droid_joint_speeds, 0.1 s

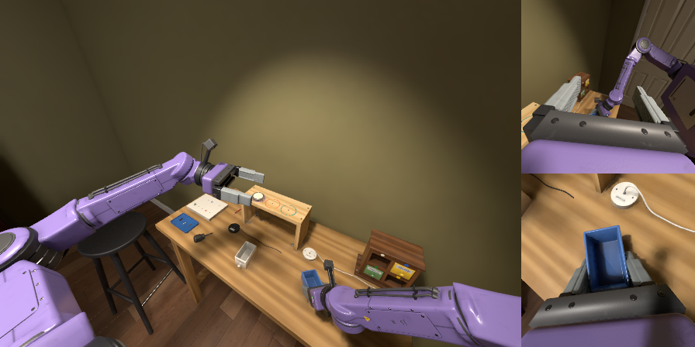R joints 112 6 37 104 25 30 100, 521 26 857, 50 38 -78, 61 -80 0, 59. L joints 161 85 32 110 14 -69 126, 457 227 1267, 17 -98 -12, -98 -17 0, 94. Torso joints 777. Base. Camera 131 42 1520, 78 40 -49, 45 -89 0

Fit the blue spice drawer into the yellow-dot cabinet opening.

[0.08, 0.67, -0.20, 0.20, -0.45, -0.87, -0.30, 0.48, 0.00, 0.00, 0.00, 0.00, 0.00, 0.00, 0.00, 0.00, 0.000, 0.000, 0.000, 0.00]
